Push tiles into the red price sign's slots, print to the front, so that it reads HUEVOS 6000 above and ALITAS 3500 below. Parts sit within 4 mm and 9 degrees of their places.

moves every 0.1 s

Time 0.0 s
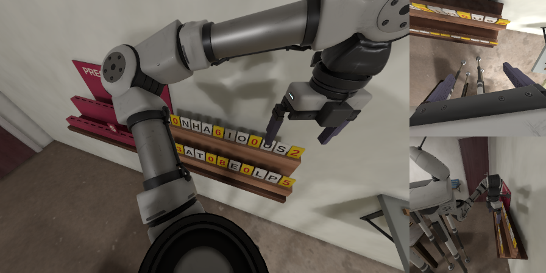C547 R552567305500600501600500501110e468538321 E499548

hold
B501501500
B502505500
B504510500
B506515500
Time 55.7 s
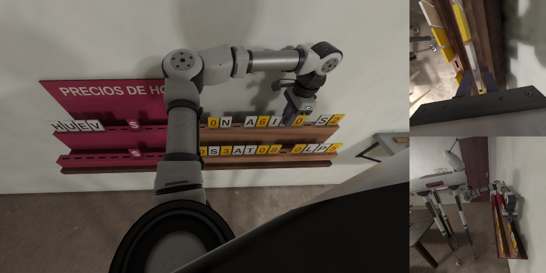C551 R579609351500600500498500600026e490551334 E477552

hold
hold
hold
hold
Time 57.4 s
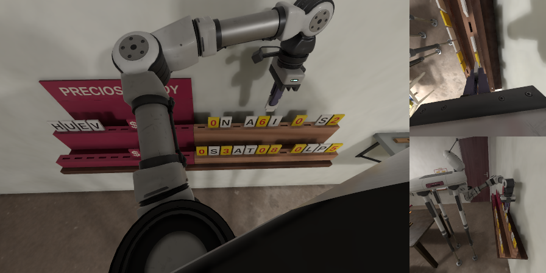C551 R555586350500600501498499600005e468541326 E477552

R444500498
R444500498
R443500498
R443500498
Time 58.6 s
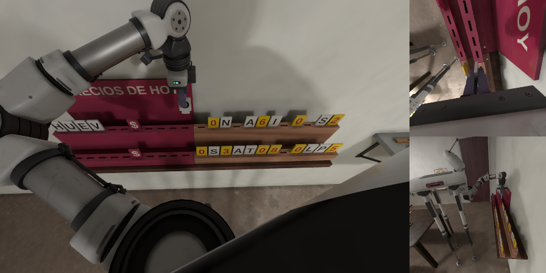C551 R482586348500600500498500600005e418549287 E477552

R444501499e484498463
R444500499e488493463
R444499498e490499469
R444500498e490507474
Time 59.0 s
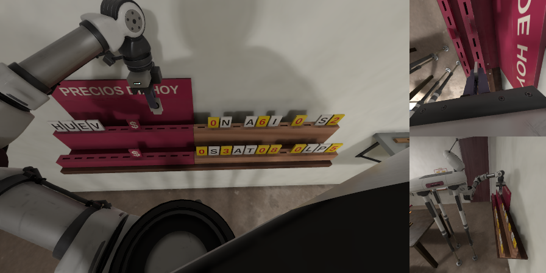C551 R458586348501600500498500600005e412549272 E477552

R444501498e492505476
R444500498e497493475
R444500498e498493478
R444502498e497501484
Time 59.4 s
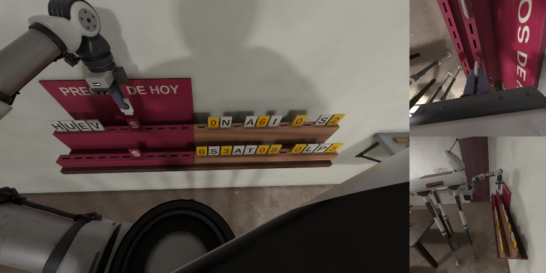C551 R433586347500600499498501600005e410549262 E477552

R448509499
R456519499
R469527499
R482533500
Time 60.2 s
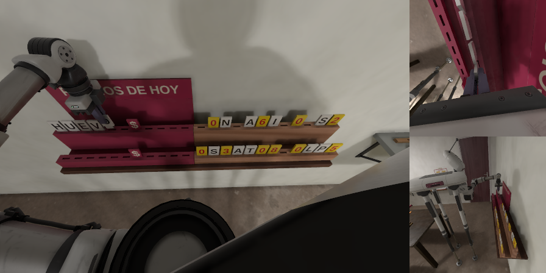C551 R412603347500600500499500600005e406559257 E477552

hold
R500500500
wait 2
R500501500
R500503500
R500507500
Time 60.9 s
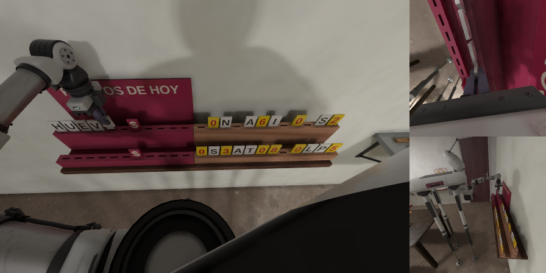C551 R412604347500600500499500600005e406560257 E477552

R500509500
R500510500
R500511500
R500511500
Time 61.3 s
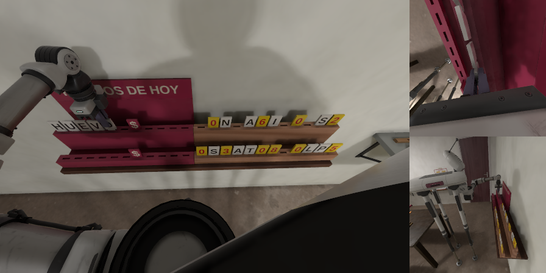C551 R412608347500600500498500600005e406562257 E477552

R500510500
R500508500
hold
hold
R499501501500500500500
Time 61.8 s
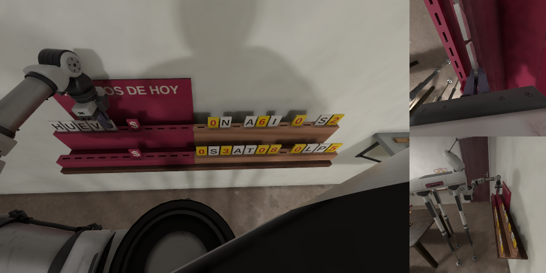C551 R412609347500600500499500600005e405562257 E477552

hold
hold
hold
R500500500500500500500
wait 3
R500500500500500500511
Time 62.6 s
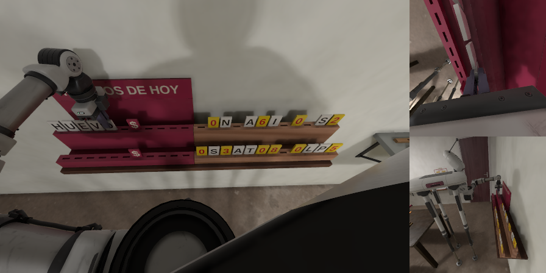C551 R412609347500600500499500600005e406562257 E477552

hold
hold
hold
R500500500500500500510
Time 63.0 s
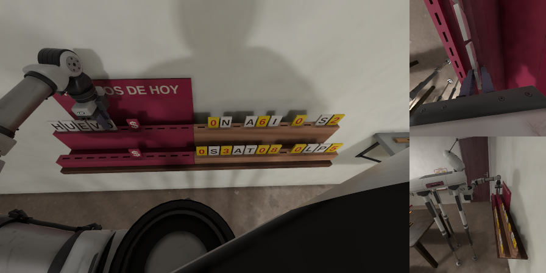C551 R412609347500600500499500600023e406562257 E477552

R500494500
R501486500
R506478500
R513473500
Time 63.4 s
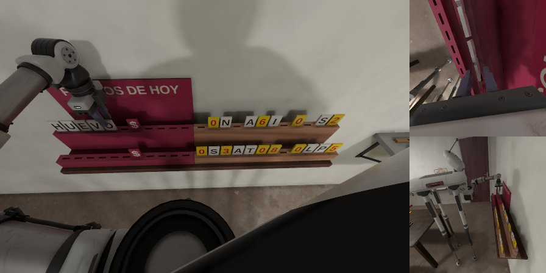C551 R414602347500600500498500600026e406559257 E477552

R526477500
R539485501
R548493502
R553498502
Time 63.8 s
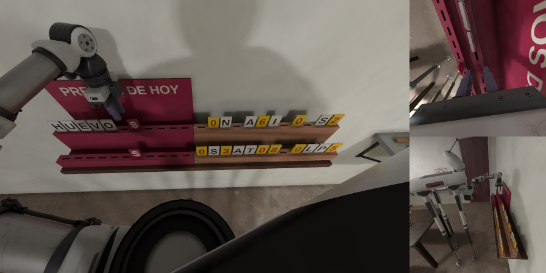C551 R431596347499600500498500600026e408554260 E477552

R554500501
R555500501
R555500502
R555500502499500499500
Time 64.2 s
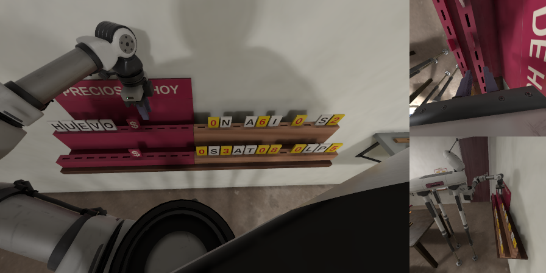C551 R455596348499600500498500600026e410551268 E477552

R554500502
R554500502
R554500502
R555500501
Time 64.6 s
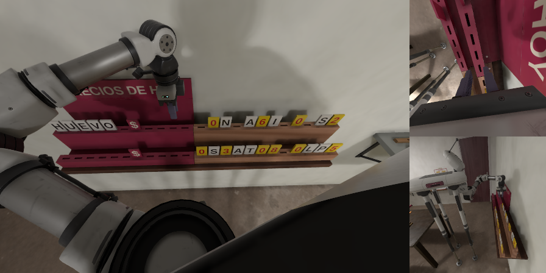C551 R479596348500600500498500600026e416547281 E477552

R555500502
R554500502e522495536
R554500502e523507541
R554500502e526506540
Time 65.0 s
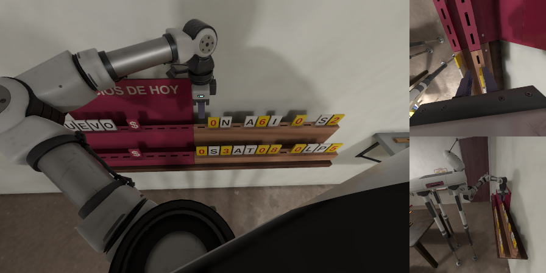C551 R502596349500600500498500600026e425545296 E477552

R554500502e531499537
R554499502500500500500e536492534
R555500501e538497534
R555500502e539510537
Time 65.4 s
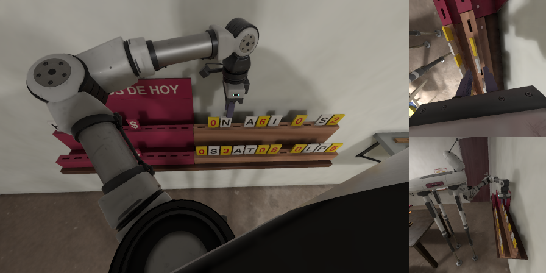C551 R526596349500600500498500600026e440544312 E477552

R554500502e541509534
R554500502
R554500502
R555500502
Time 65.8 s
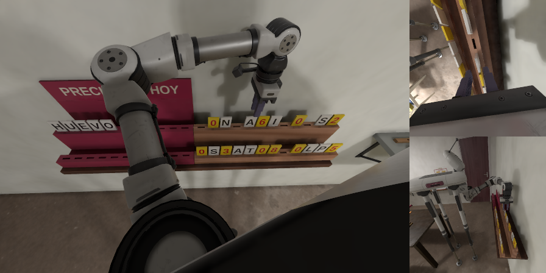C551 R550596350500600500498500600026e460546324 E477552

R555500502
R554500502500500500500
R554500502
R555500502
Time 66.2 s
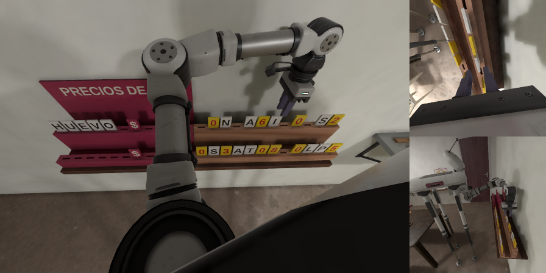C551 R573596350500600499498500600026e482545331 E477552

R555500502
R554500502
R554500502
R554500502
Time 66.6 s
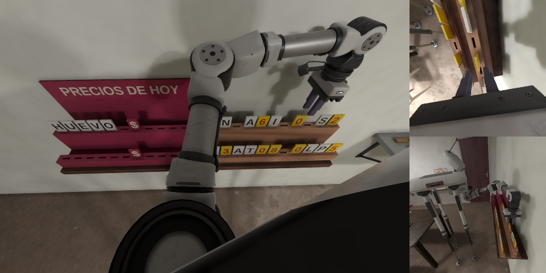C551 R597596351500600500498500600026e506547331 E477552

R549505502
R542511502
R530518502
R517524501
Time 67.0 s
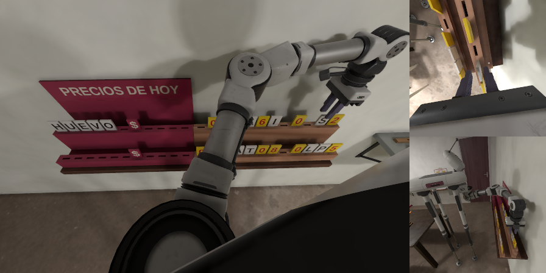C551 R613602351500600500498500600026e525551328 E477552

R507524501
R502519501
R500512501
hold
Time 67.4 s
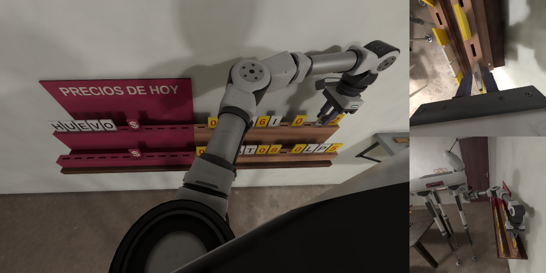C551 R614609351500600500498500600026e526555329 E477552

hold
hold
R500500500500500500474
hold
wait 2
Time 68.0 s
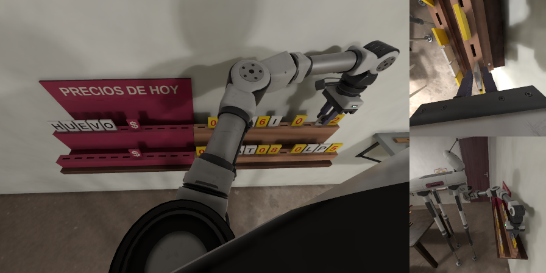C551 R614609351500600500498500600016e526555329 E477552

hold
hold
R500497500
R500490500
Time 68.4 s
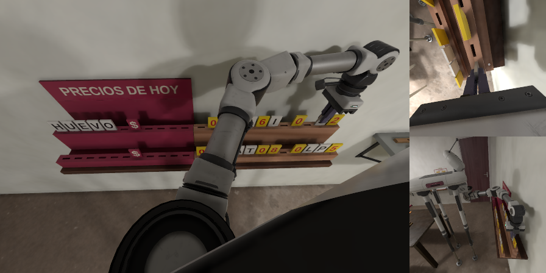C551 R614608351500600500498500600005e526555329 E477552

R500481500
R499470500
R495463500
R486461499
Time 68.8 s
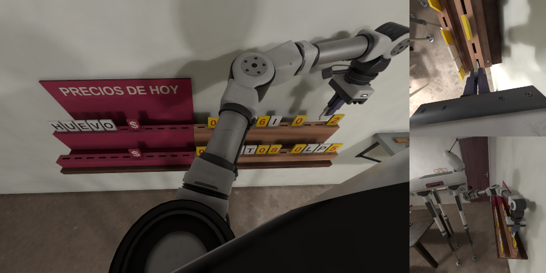C551 R613597351500600500498500600005e526550327 E477552

R474466499
R460477499
R450487499
R445494498
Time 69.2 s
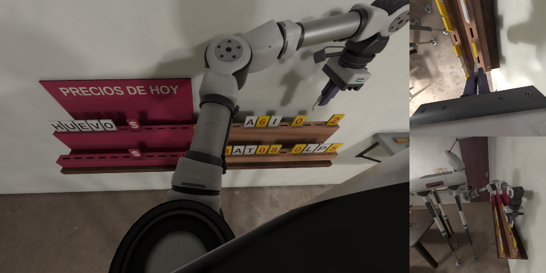C551 R598586351500600501498499600005e510543329 E477552

R443498498
R443501498
R443501498
R444500498
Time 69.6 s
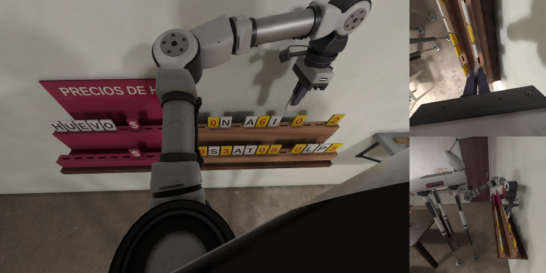C551 R573586350500600501498499600005e486541329 E477552

R444500498
R443501498
R443501498
R443500498
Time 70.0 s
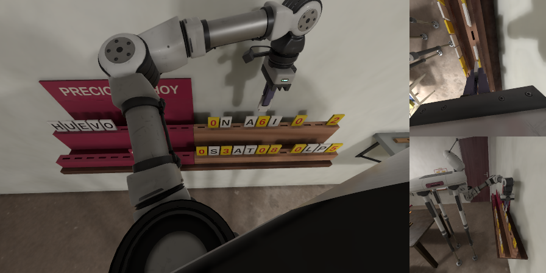C551 R549586350500600500498500600005e463541324 E477552

R444500498
R444500498
R444500498
R444500498500500500500
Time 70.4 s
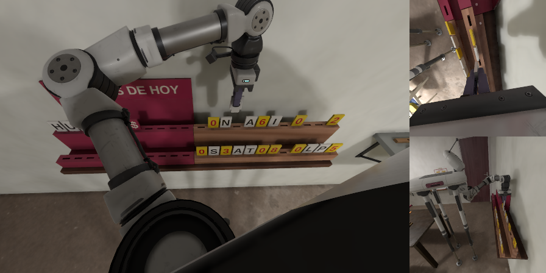C551 R525586349500600500498500600005e443544313 E477552

R444500498
R444500499
R444500499
R444500498e470509465
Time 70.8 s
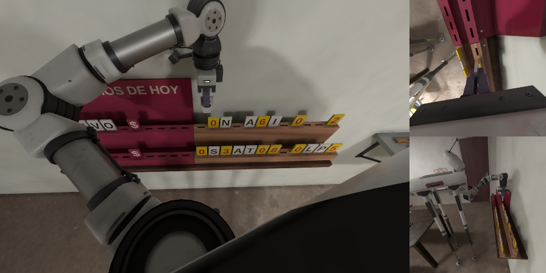C551 R500586349501600500498500600005e426549300 E477552

R444500498e474497459
R444500498e478497460
R444500498e480504464
R445500499e484499463
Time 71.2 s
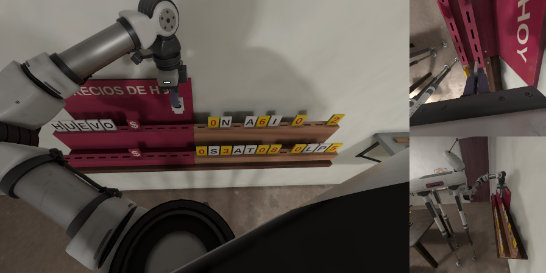C551 R476585348500600500498500600005e416550284 E477552

R444500499e488493463
R444500498
R444500498501500500500
R444500499e492504475
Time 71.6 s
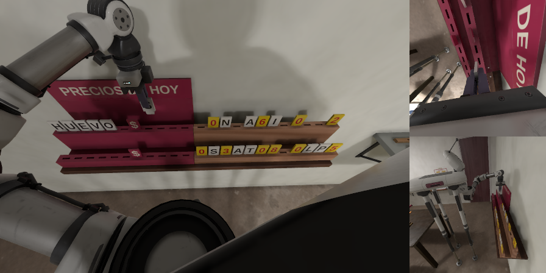C551 R452585348501600500498500600005e411550270 E477552

R446500499e497493476
R449501498e499492481
R455505498
R466514499
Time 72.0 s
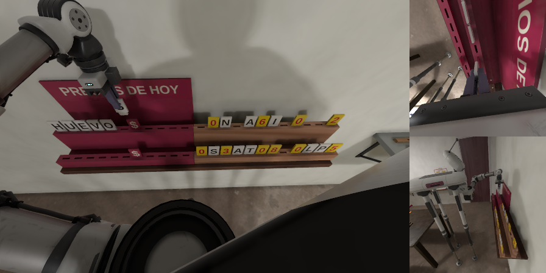C551 R430586347501600500498500600005e409549261 E477552

R479524500
R490532500
R497533500
R500526500
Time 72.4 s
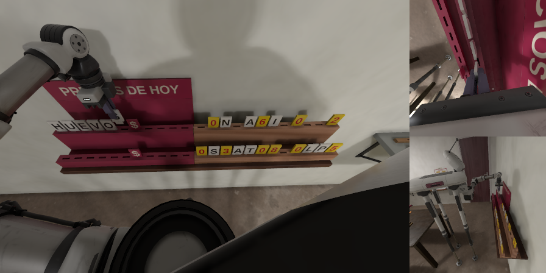C551 R424599347500600500498500600005e407556259 E477552

R501517500
R501508500
hold
hold
R500501500
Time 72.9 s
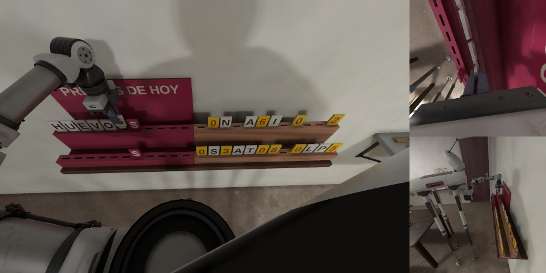C551 R424603347500600500498500600005e407558259 E477552

R500504501
R501507501
R501509500
R500510499
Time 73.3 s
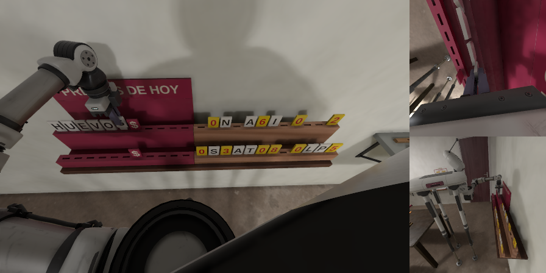C551 R424606347500600500499500600005e406559259 E477552

R500511500
R500512500
R500511500
R500507500
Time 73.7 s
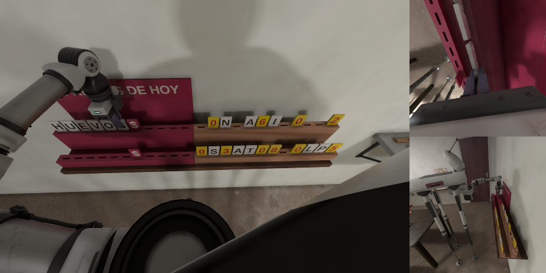C551 R424609347500600500499500600005e406561259 E477552

R500507500
hold
hold
R500501501500500500500
hold
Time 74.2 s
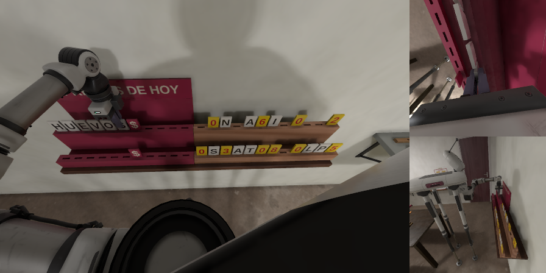C551 R424609347499600500499500600005e406561259 E477552

hold
hold
R500500500500500500500
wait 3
R500500500500500500511
hold
hold
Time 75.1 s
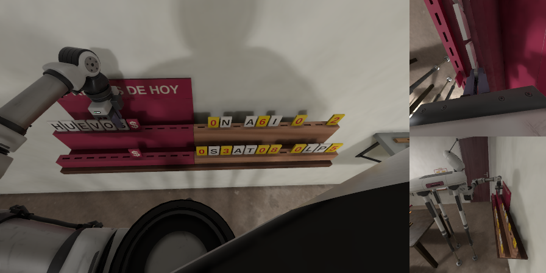C551 R424609347499600500499500600008e406560259 E477552

hold
R500498500500500500510
R500491500500500499500
R502482500
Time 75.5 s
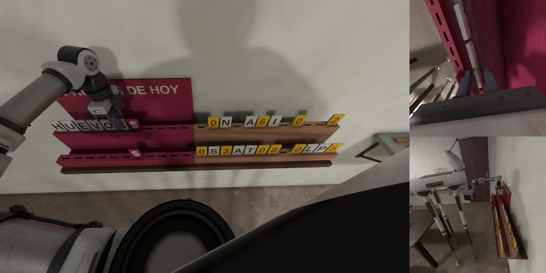C551 R424607347500600500499500600026e406560259 E477552

R509475500
R519473500
R532480501
R544489502
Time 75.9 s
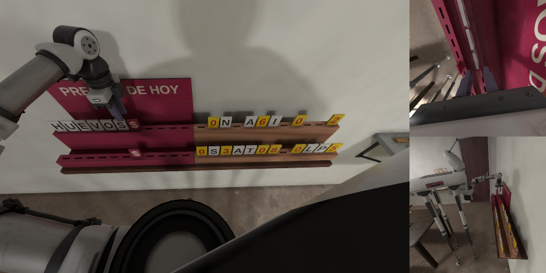C551 R432597347500600500499500600026e408554261 E477552

R551496502
R554499502
R555500501
R555500501
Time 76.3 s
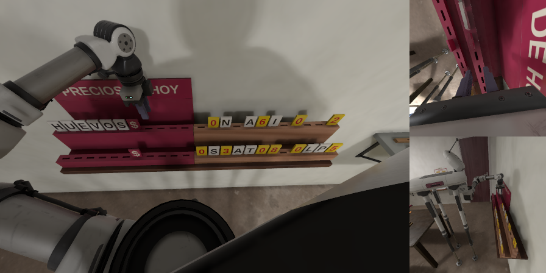C551 R455596348500600500499500600026e411550269 E477552

R555500502
R555500502
R555500502499500500500
R555501502
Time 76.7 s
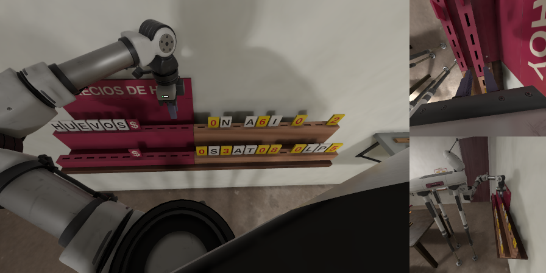C551 R479596348500600500499500600026e417546282 E477552

R554500502
R554500501e522502538
R555500502e524508541
R555500503e529502539
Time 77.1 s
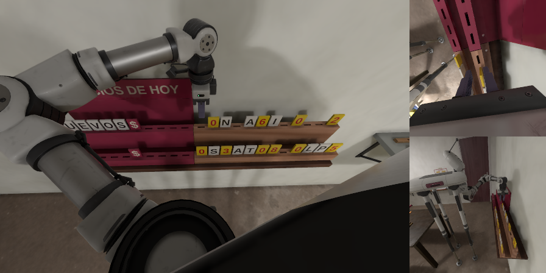C551 R503596349500600500499500600026e427545299 E477552

R555500502e533495535
R555500501
R555500502e538505536
R554500502e540511536
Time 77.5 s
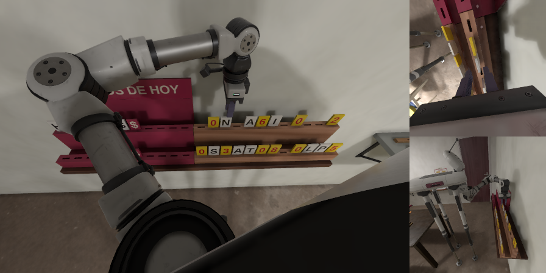C551 R526596350500600500499500600026e443545314 E477552

R554501502e543506531
R553502502
R548506501
R538513501
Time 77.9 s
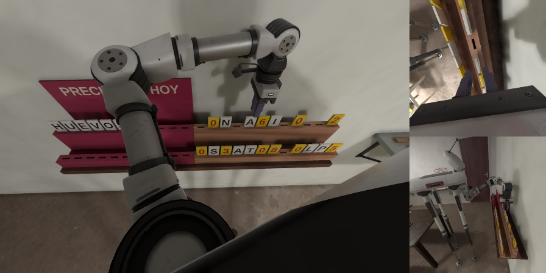C551 R549597350500600500498500600026e461546325 E477552

R525520501
R514524501
R505522501
R501516500
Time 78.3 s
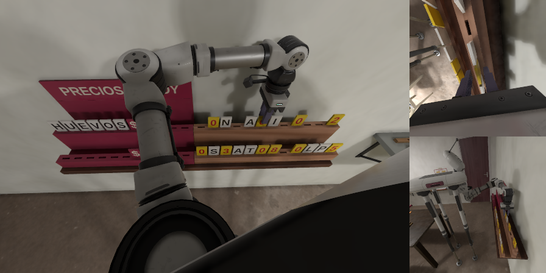C551 R556606350500600500499500600026e468550329 E477552

R499509500
hold
R500500500
hold
R500499500500500500474
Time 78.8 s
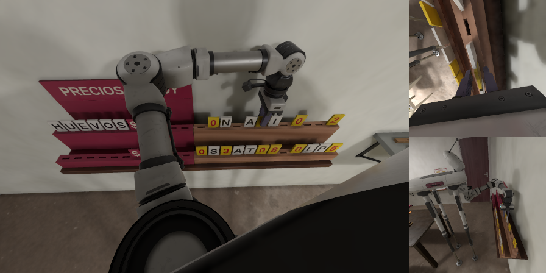C551 R556609350500600500499500600026e467551329 E477552

hold
hold
hold
hold
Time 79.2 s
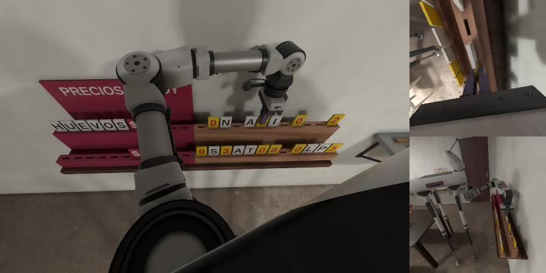C551 R556608350500600500499500600006e467551329 E477552

hold
R500499500
R500492500
R500482500
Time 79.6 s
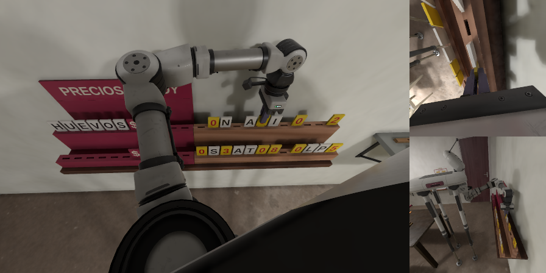C551 R556606350500600500499500600005e467550329 E477552

R500470500
R499463500
R496461500
R490465499
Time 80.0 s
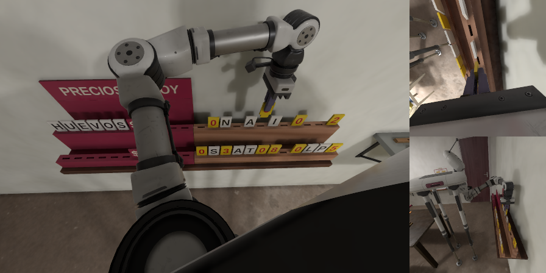C551 R555591350500600500499500600005e468544327 E477552

R477476499
R464487499
R453495499
R446499498
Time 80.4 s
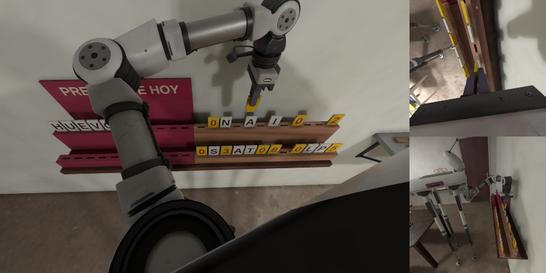C551 R538585350501600500499500600005e456541321 E477552

R443501497
R443500498
R444500498
R444500498
